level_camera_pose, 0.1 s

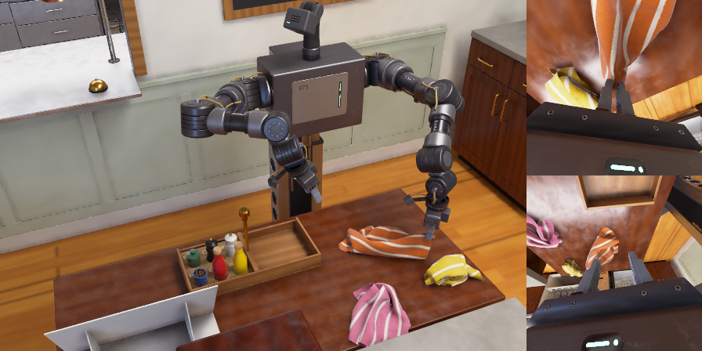R 109 1019 1348, 37 91 21, -49 0 87, 50. L 482 1184 1325, -4 100 2, 39 0 92, 9. Base. Camera 1272, -3 57 82, 100 4 0
R527755587537591521451500587050 L620796581496600502539500592009 B500500500

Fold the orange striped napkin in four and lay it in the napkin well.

L625801580492600503538500592000
